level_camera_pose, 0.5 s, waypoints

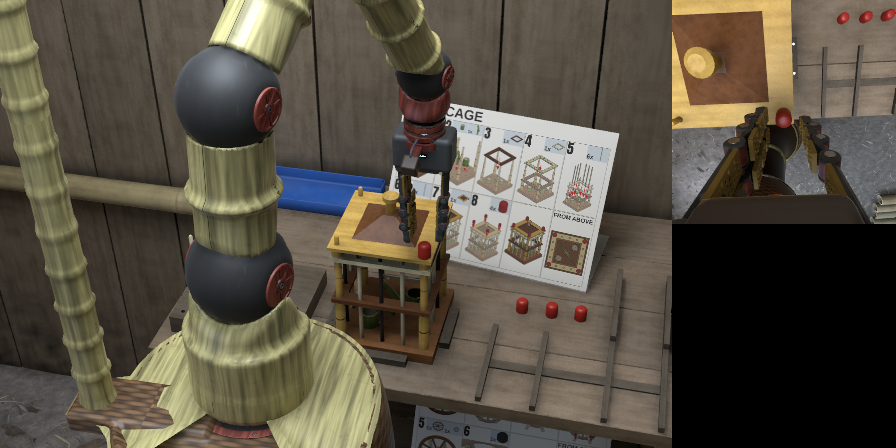R 100 982 1366, 1 100 0, 96 -1 -28, 36. Base. Camera 1261, -3 58 81, 100 4 0
R525746592501600500596499472036 B500500500

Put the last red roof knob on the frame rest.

R525755591500600500596500472036
